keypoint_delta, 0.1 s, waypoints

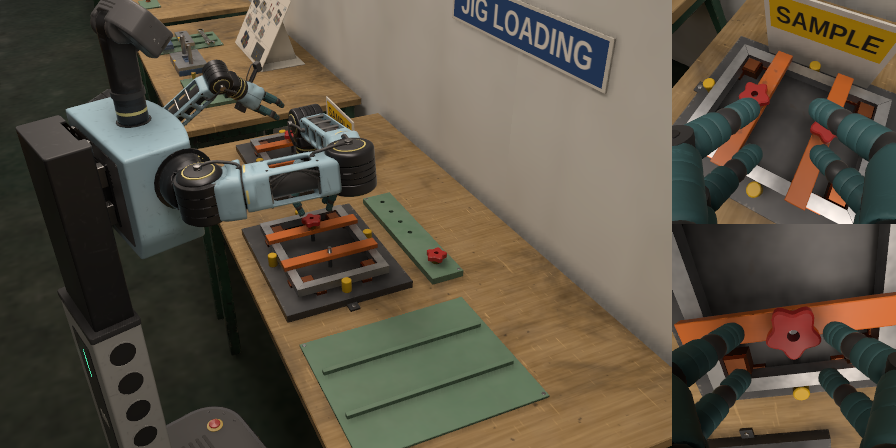R -91 851 1432, 1 100 1, -97 1 -24, 51, tips 18 -34 131, 19 33 131, -19 33 131, -19 -32 131. L -213 760 1818, 53 65 55, 72 0 -69, 31, tips 19 24 131, 19 -24 131, -19 -24 131, -19 27 131. Base. Camera 966, -2 54 84, 100 4 0

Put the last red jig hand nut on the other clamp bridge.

R523486492494500506507499495t500500500i500500500m500500500r500500500 L501500500502500496496500502i500499500r500500501 B501500499
